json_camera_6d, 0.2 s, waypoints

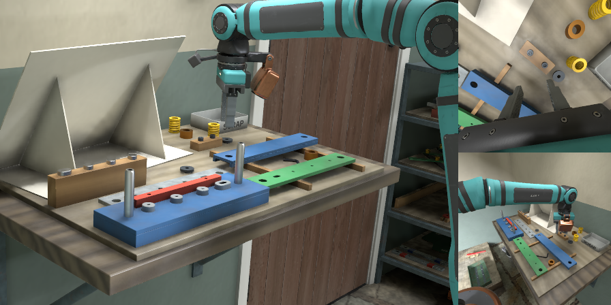R -4 -78 1645, -7 96 28, -18 -29 94, 46. Base. Camera 493, 7 -95 -29
{"arm": {"position": [-0.004, -0.078, 1.645], "rotation": [-0.980, -0.016, -0.197, -0.184, -0.293, 0.938], "gripper": 0.046}, "base": [0.000, 0.000, 0.000]}

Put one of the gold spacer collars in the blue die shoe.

{"arm": {"position": [-0.050, -0.090, 1.687], "rotation": [-0.991, -0.035, -0.131, -0.114, -0.299, 0.947], "gripper": 0.046}, "base": [0.000, 0.000, 0.000]}
